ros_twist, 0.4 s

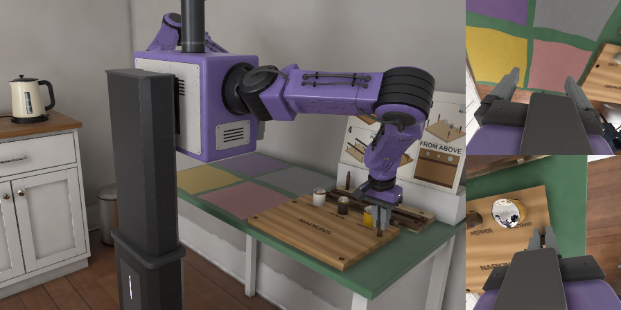R 413 -379 63, 21 1 -98, 2 -100 0, 12. L 418 171 212, 0 0 -100, 1 -100 0, 94. Base. Camera -562 -871 567, 62 72 -29, 76 -65 1

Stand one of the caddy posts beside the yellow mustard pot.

right_twist: {linear: {x: 0.000, y: 0.000, z: -0.020}, angular: {x: 0.00, y: 0.00, z: 0.00}}
right_gripper: {position: 0.000}
left_twist: {linear: {x: 0.000, y: 0.000, z: 0.000}, angular: {x: 0.00, y: 0.00, z: 0.00}}
left_gripper: {position: 0.094}
cmd_vel: {linear: {x: 0.000, y: 0.000}, angular: {z: 0.000}}
